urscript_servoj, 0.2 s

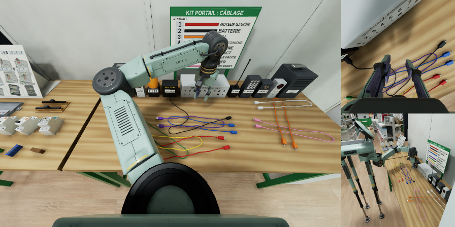R joints -36 101 75 106 -102 -97 -38, 682 -160 114, 7 -5 -100, -58 -82 0, 38. Torso joints 585. Base. Head 0 50. Camera 233 0 509, 64 0 -77, 0 -100 0
servoj([-0.6273, 1.7648, 1.3079, 1.8554, -1.7798, -1.6963, -0.6566])
rq_move(174)
set_torso([0.585])
set_base([0.000, 0.000, 0.0000])
set_head([0.0009, 0.8785])

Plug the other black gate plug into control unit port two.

servoj([-0.5249, 1.7603, 1.3150, 1.8634, -1.7787, -1.6859, -0.5998])
